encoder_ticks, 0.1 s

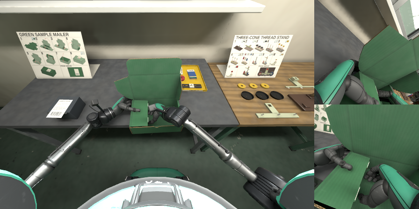R joints 15 25 -43 118 16 -63 61, 407 37 813, -8 52 -85, 100 4 -6, 44, tips 15 17 124, 21 76 125, 5 76 126, -15 84 123, -27 79 109. L joints 2 38 -20 100 124 -27 -1, 472 100 859, 6 -100 -8, -99 -6 11, 96, tips 16 8 124, 21 -105 124, 4 -106 125, -13 -107 122, -28 -103 103. Torso joints 260. Base. Head 0 47. Camera 123 0 1305, 60 0 -80, 0 -100 0
2220,2329,1557,3393,2233,1336,2742,44,15,17,124,21,76,125,5,76,126,-15,84,123,-27,79,109,2074,2482,1817,3181,3455,1736,2040,96,16,8,124,21,-105,124,4,-106,125,-13,-107,122,-28,-103,103,260,0,0,2048,2048,2582

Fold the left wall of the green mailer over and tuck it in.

2243,2350,1582,3444,2283,1260,2735,44,15,17,124,21,76,125,5,75,126,-16,90,123,-27,79,109,2070,2475,1824,3176,3457,1731,2026,96,10,7,123,21,-106,124,4,-107,125,-13,-106,122,-28,-104,102,260,0,0,2048,2048,2581
